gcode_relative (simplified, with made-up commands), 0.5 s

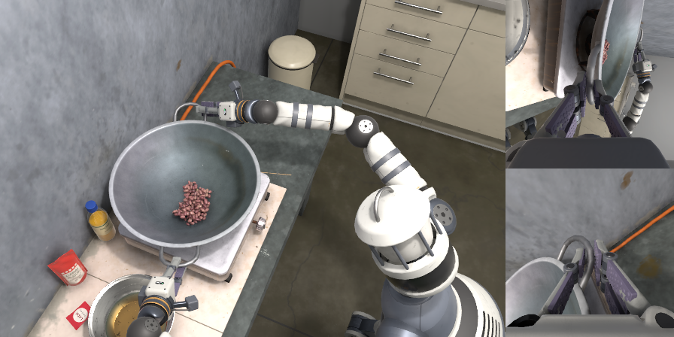R 761 -340 223, 90 -8 -43, -33 -77 -54, 13. L 599 144 229, 21 -82 -53, 19 -50 85, 10. Camera 260 477 1304, 21 -52 -83, -92 -39 0

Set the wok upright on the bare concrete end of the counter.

T1 G91 G1 X-6.3 Y-3.2 Z35.6 A0.0 B0.0 C0.0 S0.0
T2 G91 G1 X-6.0 Y-3.0 Z35.2 A0.0 B0.0 C0.0 S0.1
